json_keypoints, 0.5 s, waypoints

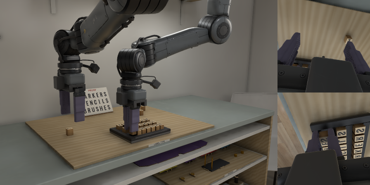R 140 65 54, 0 0 -100, 100 1 0, 19. L 220 226 104, 0 0 -100, 100 0 0, 94. Base. Camera -478 503 296, 79 -59 -17, -60 -80 0
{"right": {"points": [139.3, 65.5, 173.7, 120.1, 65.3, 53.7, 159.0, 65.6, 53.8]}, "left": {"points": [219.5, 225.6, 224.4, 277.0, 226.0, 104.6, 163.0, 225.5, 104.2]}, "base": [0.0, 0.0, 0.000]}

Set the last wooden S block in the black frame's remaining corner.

{"right": {"points": [139.1, 65.7, 160.4, 114.8, 65.7, 40.4, 163.7, 66.2, 40.5]}, "base": [-0.1, 0.1, 0.000]}
